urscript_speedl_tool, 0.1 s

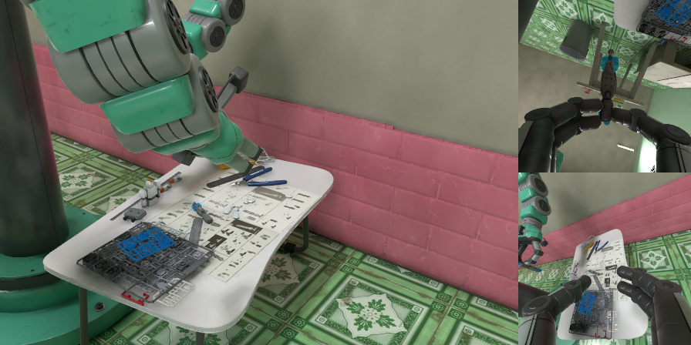R -45 271 626, 17 52 83, 82 39 -42, 33, tips 0 -26 145, 12 24 146, -12 24 146. L -262 285 889, -59 35 -73, 81 27 -53, 9, tips 0 16 129, 12 -10 131, -12 -11 131. Camera 835, 0 45 89, 100 0 0

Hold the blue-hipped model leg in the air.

speedl(in_tool([-0.054, -0.252, 0.039, 0.54, 0.63, 0.04]), a=5) # right
rq_move(176) # right
set_thumb([0.000, 0.000, 0.000]) # right
set_index([0.000, 0.000, 0.000]) # right
set_middle([0.000, 0.000, 0.000]) # right
speedl(in_tool([-0.189, 0.149, -0.021, -0.63, -0.88, -0.62]), a=5) # left
rq_move(255) # left
set_thumb([0.000, 0.000, 0.000]) # left
set_index([0.000, 0.000, 0.000]) # left
set_middle([0.000, 0.000, 0.000]) # left
